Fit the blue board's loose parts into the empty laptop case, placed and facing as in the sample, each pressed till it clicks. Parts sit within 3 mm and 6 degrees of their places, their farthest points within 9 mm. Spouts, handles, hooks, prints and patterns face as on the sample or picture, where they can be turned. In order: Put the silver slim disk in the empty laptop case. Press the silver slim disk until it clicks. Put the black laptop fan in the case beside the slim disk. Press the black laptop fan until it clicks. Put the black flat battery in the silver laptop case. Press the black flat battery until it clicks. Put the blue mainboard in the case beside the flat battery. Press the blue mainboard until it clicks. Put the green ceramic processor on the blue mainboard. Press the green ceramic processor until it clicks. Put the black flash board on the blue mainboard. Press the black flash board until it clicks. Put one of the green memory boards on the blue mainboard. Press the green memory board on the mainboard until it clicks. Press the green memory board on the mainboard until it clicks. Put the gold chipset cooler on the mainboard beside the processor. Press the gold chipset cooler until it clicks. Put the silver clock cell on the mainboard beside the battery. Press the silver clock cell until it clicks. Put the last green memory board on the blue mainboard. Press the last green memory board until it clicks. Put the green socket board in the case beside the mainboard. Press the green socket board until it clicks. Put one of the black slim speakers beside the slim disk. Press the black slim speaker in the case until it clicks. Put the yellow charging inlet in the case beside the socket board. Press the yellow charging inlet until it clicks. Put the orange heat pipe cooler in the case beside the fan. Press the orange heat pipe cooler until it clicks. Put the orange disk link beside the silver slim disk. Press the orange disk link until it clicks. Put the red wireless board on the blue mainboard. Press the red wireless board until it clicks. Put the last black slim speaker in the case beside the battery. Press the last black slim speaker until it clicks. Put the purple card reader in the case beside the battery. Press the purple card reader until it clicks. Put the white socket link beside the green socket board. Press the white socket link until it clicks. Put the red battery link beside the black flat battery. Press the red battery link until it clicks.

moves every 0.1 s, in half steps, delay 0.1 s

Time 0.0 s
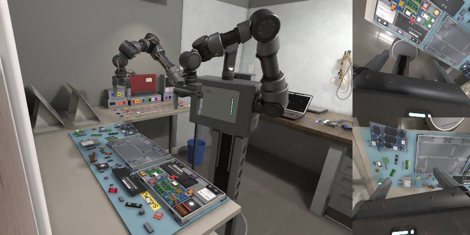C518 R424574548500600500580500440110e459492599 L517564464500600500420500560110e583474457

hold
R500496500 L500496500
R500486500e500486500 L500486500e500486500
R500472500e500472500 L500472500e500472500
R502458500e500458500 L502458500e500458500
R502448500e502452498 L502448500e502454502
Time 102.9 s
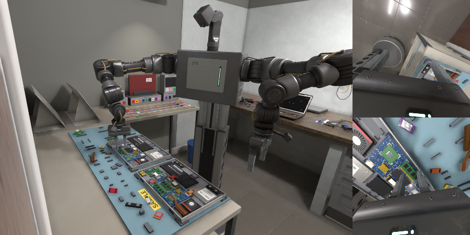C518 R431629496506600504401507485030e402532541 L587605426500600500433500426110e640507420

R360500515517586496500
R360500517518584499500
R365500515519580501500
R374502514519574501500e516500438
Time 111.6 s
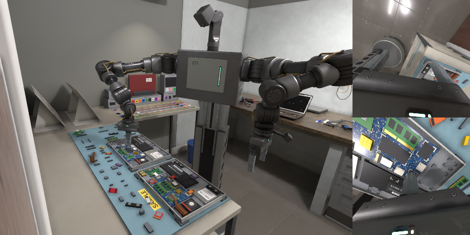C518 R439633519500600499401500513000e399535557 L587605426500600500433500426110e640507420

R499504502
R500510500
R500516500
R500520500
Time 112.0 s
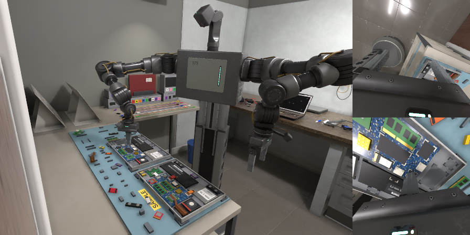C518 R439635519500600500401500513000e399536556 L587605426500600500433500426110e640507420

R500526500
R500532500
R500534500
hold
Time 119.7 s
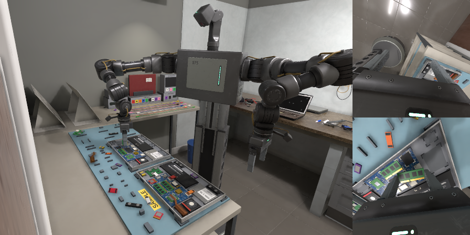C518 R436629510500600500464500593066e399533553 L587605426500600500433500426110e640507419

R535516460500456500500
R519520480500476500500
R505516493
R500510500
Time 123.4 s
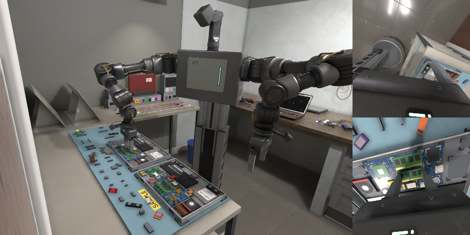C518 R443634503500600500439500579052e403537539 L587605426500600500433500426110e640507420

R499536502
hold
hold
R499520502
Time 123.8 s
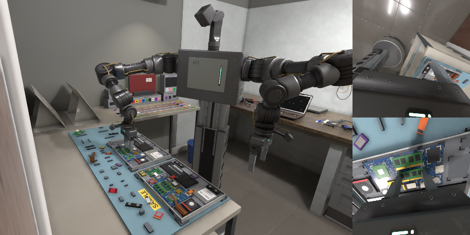C518 R443635503499600499439500579052e403538539 L588605427499600500433500426110e640507419

R499506502
R499498502
R497488501
R493474506500502500500
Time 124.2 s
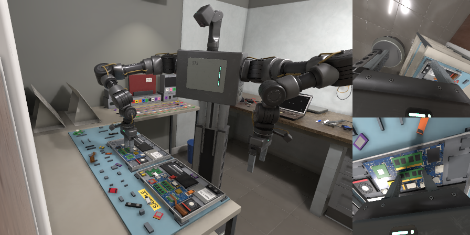C518 R442635503500600500439500579052e403537539 L587606426500600500433500426110e640507420

R484464513500506500500
R454472529501512503500
R424486545503518503500
R396498562506524502500e479478595
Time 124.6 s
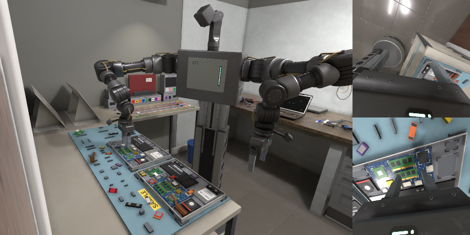C518 R437629506499600501443499582052e401534544 L588605426500600500433500426110e640507420

R381500571506528502500e483478607
R374500579505530504500e490480606
R374500577504528506500e495482597
R374502579504528506500e501486584
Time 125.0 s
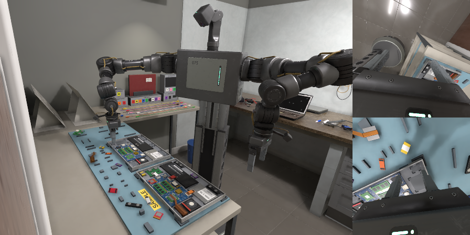C518 R413629521498600504460495592052e398529564 L587605426500600500433500426110e640507420

R375500575504530506500e504490571
R373500576504530506500e505490558
R373500576504530506500
R373500576503530508500
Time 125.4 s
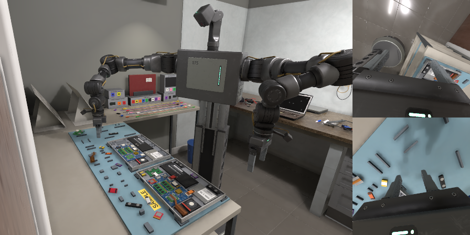C518 R388629536496600508480492598052e398527579 L587605426500600500433500426110e640507420

R374500577503530508500
R380500575503528508500
R386502569503526508500
R407506553502522505500
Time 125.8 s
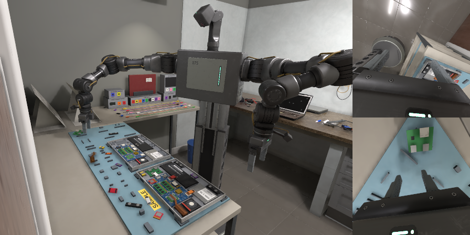C518 R363629551493599511500489599052e399527584 L587605426500600500433500426110e640507420

R436510537502516505500
R465512518
R486512507
R497508501
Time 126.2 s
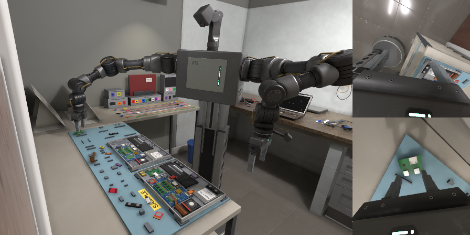C518 R351631558492599513510488599052e399530580 L587605426500600500433500426110e640507420

R500504500
hold
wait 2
R500504500
R499508502
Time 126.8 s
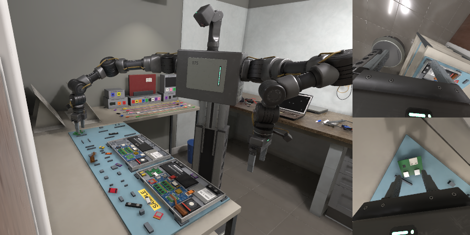C518 R351632558492599513510488599052e399530579 L587605426500600500433500426110e640507420

R501518503501500503500
R500526504
R499524504
R497516503
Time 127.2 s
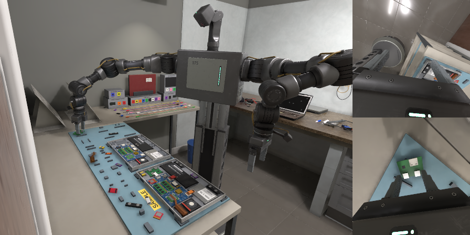C518 R351635558491599513510488599052e399532579 L587605426500600500433500426110e640507420

hold
hold
hold
R502500501500500500486
hold
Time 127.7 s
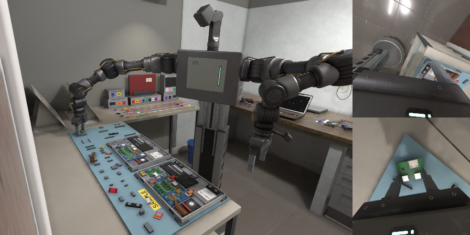C518 R350637559491599513510488599052e399533578 L587605426500600500433500426110e640507420

R500500500
hold
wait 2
R500500500499500502490
hold
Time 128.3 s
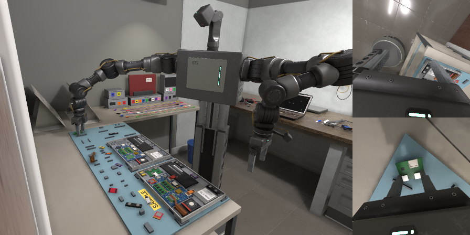C518 R350637559491599513510488599046e399533578 L587605426500600500433500426110e640507420

hold
R500494500
R502484501
R503466499501498498500
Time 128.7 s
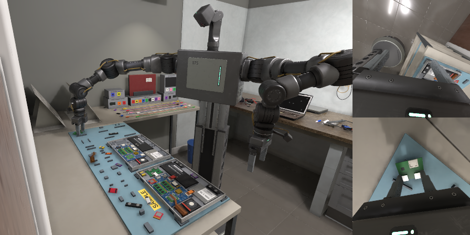C518 R350637559490599513510488599046e399533578 L587605426500600500433500426110e640507420

R510454497501492498500
R528456490500476496500e500466528
R551470481501456492500e501474530
R576486472503434488500e506482535
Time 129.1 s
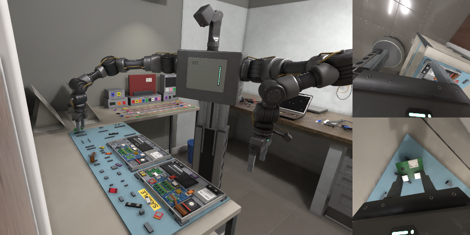C518 R353629558490599512503488599046e399528583 L587605426500600500433500426110e640507420

R591496466503418486500e504490527
R603498459502408486500
R606500461502406486500
R609500460501404487500
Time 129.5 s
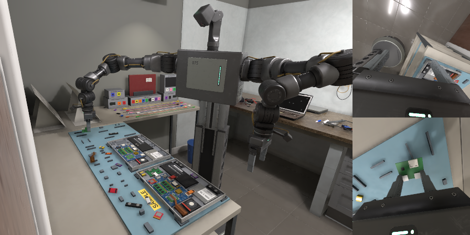C518 R370628551492599510451488586046e400525589 L587605426500600500433500426110e640507420

R610500458499402487500
R607500459498404488500
R607500459498404488500
R607500459497404490500e494502472
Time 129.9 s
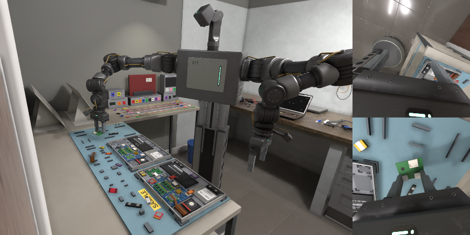C518 R391627543495600506407493536046e400525590 L587605426500600500433500426110e640507420

R607500459497404490500e492500460
R602500461497408492500
R596502465497414492500
R573510473498434495500
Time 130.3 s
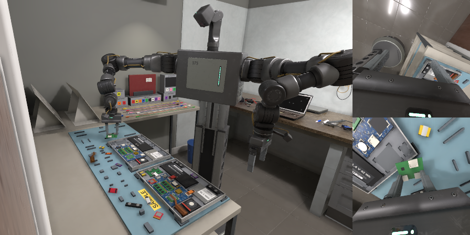C518 R412628535498600502404499471046e399526583 L587605426500600500433500426110e640507420

R551518481497456497500
R526520489498476499500
R510516497
hold
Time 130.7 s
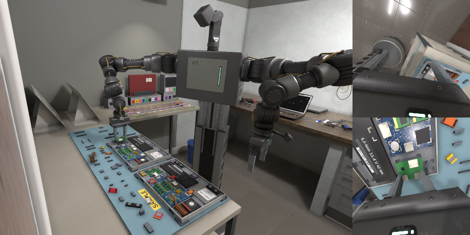C518 R424630531500600500420500440046e398528575 L587605426500600500433500426110e640507420

R499504502
hold
R500500500
hold
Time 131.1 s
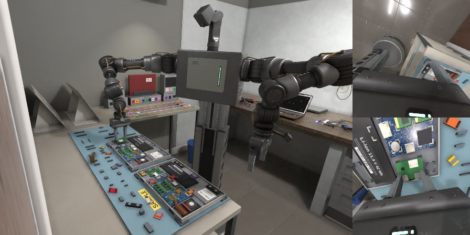C518 R424632531500600500420500439046e398529575 L587605426500600500433500426110e640507420

R500500500
R500504500
R499510502498498499500
R499514502
R500516500
